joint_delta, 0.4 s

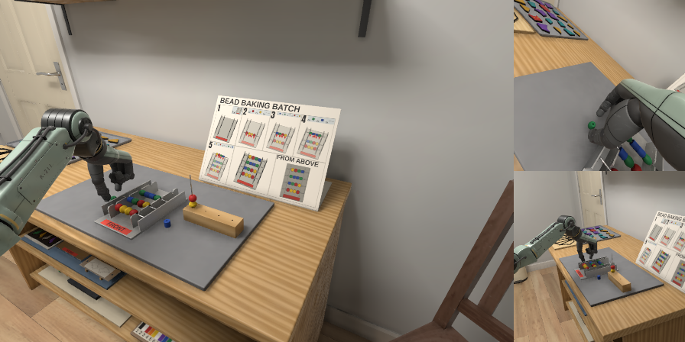R joints -14 7 105 1 -75 5, 596 161 813, -2 8 -100, 98 18 -1, 18, tips 19 30 149, 21 82 150, 8 52 90, -14 48 80. Torso joints 636. Base. Camera 90 -430 1208, 85 27 -45, 30 -95 1

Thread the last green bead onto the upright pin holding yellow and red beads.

R502497488503517499497t500503500i500497500m500500500r500500500 B500500500
